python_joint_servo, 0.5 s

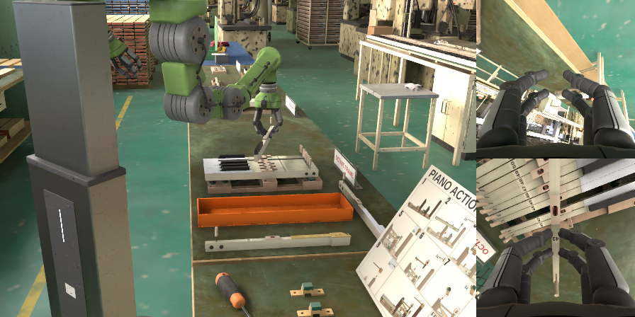R joints -10 11 56 46 121 145 15, 576 -115 145, 2 -1 -100, -45 89 -2, 6, tips 19 -10 146, 18 11 146, -18 11 146, -18 -11 146. L joints 52 -3 78 58 148 161 -8, 467 463 310, 52 -24 -82, 4 96 -26, 21, tips 18 18 146, 18 -19 147, -18 -19 146, -18 19 146. Torso joints 726. Base. Camera -759 -1058 634, 73 59 -34, 63 -78 0
right.servo_j([-0.169, 0.190, 0.979, 0.794, 2.118, 2.533, 0.260])
right.gripper.move(0.006)
right.move_thumb(0.019, -0.010, 0.146)
right.move_index(0.018, 0.011, 0.146)
right.move_middle(-0.018, 0.011, 0.146)
right.move_ring(-0.018, -0.011, 0.146)
left.servo_j([0.909, -0.052, 1.367, 1.004, 2.585, 2.803, -0.133])
left.gripper.move(0.021)
left.move_thumb(0.018, 0.018, 0.146)
left.move_index(0.018, -0.019, 0.147)
left.move_middle(-0.018, -0.019, 0.146)
left.move_ring(-0.018, 0.019, 0.146)
torso.move(0.726)
base.move(0.000, 0.000, 0.000)

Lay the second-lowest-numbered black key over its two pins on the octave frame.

right.servo_j([-0.111, 0.195, 0.901, 0.909, 2.034, 2.628, 0.720])
right.gripper.move(0.000)
right.move_thumb(0.019, 0.016, 0.131)
right.move_index(0.018, -0.027, 0.120)
right.move_middle(-0.018, -0.028, 0.120)
right.move_ring(-0.018, 0.027, 0.120)
left.move_thumb(0.018, 0.019, 0.146)
left.move_index(0.018, -0.019, 0.146)
